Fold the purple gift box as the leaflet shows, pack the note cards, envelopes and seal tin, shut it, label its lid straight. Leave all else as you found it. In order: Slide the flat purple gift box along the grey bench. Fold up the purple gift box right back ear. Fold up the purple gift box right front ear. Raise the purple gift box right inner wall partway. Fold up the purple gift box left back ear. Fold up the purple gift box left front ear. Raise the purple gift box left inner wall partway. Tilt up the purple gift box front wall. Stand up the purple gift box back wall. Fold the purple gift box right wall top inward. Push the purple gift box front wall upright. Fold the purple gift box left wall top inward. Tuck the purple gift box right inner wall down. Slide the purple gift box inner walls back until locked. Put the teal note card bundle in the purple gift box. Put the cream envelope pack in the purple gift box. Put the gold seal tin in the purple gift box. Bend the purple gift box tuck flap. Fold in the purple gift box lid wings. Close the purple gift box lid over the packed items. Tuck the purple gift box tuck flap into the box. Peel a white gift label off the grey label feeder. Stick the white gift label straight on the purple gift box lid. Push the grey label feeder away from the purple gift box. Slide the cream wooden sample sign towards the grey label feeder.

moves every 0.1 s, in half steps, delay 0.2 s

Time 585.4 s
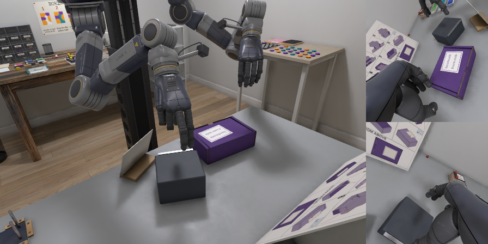C530 R496576372500600499528499404089t515496624i524598625m506602625r490540566l479539560e424566416 L547571437496600498519503598030t515476624i521430625m503430626r488430622l472429609e559563527

R527504545500464500500m500495500 L488532477500464511500
R529504544499464498500t500506500m500499500 L490530476497464510500
R530504546499462498500t500512500i500495500m500496500r500500498l500500498 L490530476497466510500
R528504547500462500500t499500500i500499500m500498500r499500500l500500499e500500500 L490532476499466509500
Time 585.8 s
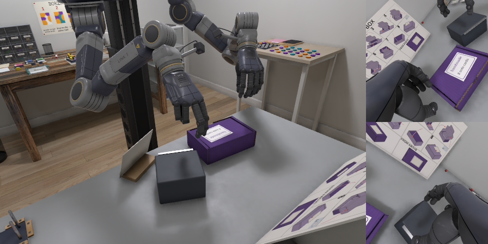C530 R502577381500600499553499415071t515504624i524590625m506591625r490540566l479539560e423568418 L544578432489599496492504600030t515476624i521430625m503430626r488430622l472429609e555568526

R527504545500464500500t500497500r500500501e501498497 L491532478499466509500
R528504543500466500500r500500501l500500501 L490532480499468509500
R529504544501464497500 L491534484499472509500
R528504547499464498500 L495542489498482505500
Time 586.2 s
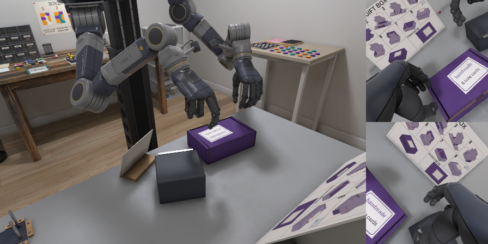C530 R509578391500600499575499434065t515508624i524587625m506588625r490540565l478539559e423569418 L542585426483598491466503594030t515476624i521430625m503430626r488430622l472429609e551573524

R528504547499464498500t500499500 L496548495
R528506543500464500500 L497542499e487512512
R525508540500464500500 L498532501
R521516535500464500500 L499522503
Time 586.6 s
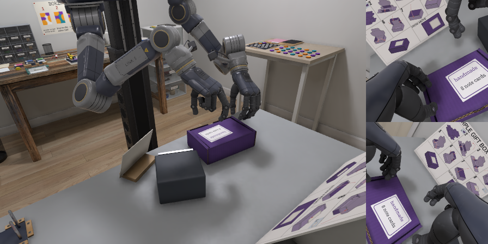C530 R516579402502600499591498460068t515506624i524588625m506588625r490540566l478539560e425569419 L541596423481597488453502588030t515476624i521430625m503430626r488430622l472429609e545578525

R516528528500464500500 L499516503
R509542518502464499500 L499514503
R503552507502466499500 L499514503
R500550500499478498500 Lm500499500
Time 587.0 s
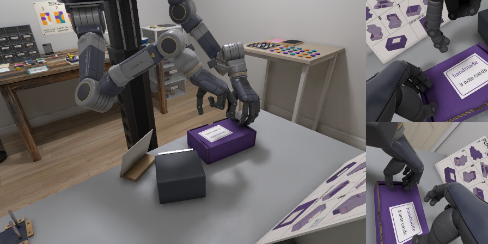C530 R520584409501600499599499486068t515505624i524588625m506588625r490540566l478539560e426570420 L541599422481597487454503589030t515476624i521430625m504431625r488431621l472429609e544580526

R500544500499488498500e490510506 Lm500499501r499498501
R500538500
R500532500 Lm500498502
R498522501
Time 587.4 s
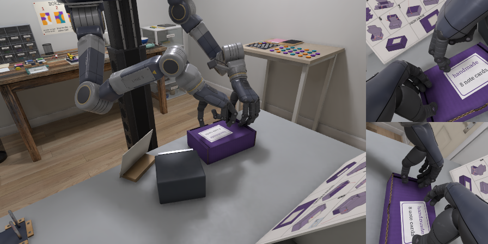C530 R521595409502600500600498501068t515505624i524588625m506588625r490540566l478539560e424573422 L541599422482597486454504588030t515476624i521430625m504432624r488432621l472429609e544580526

R498514501 Lr499497502
R500514500 Lm500497502
R500514500 Lm500497503
Lr499497501
